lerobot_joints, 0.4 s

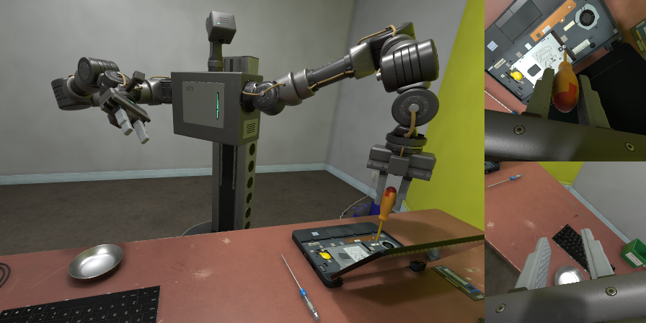R joints 86 15 -71 110 -48 -21 -116, 521 133 274, 33 83 -46, 82 0 57, 36. L joints 17 117 -34 105 -69 21 91, 274 667 160, 0 0 -100, 11 99 0, 27. Torso joints 569. Camera 835 606 389, -82 -48 -32, -52 85 5
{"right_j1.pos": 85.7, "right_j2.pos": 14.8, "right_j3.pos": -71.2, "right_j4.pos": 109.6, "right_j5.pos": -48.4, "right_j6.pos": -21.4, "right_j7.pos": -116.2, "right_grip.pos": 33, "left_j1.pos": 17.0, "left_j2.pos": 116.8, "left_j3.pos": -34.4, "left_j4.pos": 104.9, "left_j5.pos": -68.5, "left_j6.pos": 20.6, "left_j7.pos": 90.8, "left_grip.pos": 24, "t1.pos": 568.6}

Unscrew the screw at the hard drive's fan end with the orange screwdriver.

{"right_j1.pos": 85.8, "right_j2.pos": 14.8, "right_j3.pos": -71.2, "right_j4.pos": 109.6, "right_j5.pos": -48.5, "right_j6.pos": -21.3, "right_j7.pos": -116.1, "right_grip.pos": 33, "left_j1.pos": 17.9, "left_j2.pos": 116.1, "left_j3.pos": -34.3, "left_j4.pos": 104.7, "left_j5.pos": -69.6, "left_j6.pos": 20.2, "left_j7.pos": 137.4, "left_grip.pos": 0, "t1.pos": 567.9}
